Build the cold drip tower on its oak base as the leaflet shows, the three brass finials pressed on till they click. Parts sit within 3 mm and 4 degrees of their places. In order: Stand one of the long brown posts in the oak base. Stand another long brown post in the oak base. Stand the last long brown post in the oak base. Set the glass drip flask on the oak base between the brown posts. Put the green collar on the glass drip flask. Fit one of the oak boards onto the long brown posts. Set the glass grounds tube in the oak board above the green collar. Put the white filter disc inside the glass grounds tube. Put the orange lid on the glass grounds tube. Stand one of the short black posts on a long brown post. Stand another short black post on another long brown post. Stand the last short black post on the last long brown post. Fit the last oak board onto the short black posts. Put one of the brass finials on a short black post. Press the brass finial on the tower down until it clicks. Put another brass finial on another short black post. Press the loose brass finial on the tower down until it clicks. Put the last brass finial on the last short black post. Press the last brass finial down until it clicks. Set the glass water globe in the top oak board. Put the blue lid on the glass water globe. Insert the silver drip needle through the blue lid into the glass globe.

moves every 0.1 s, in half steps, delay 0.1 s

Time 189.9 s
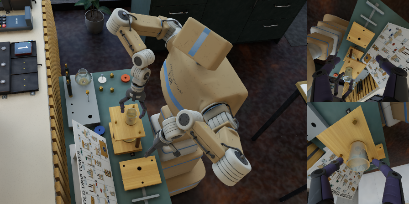C556 R514803431490594467596500472073t500455646i500545647e495720497 L540780376488598513427500431091t500554646i500447647e590708331

R502462504
R502462504
R502476504
R501490502
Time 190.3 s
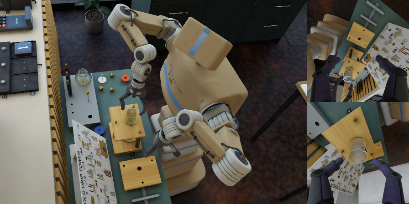C556 R515796431490594467596500472073t500455646i500545647e496716499 L540780376488598513427500431091t500554646i500447647e590708331

hold
hold
R502484504t500507500i500494500
R500470509t500513500i500488500
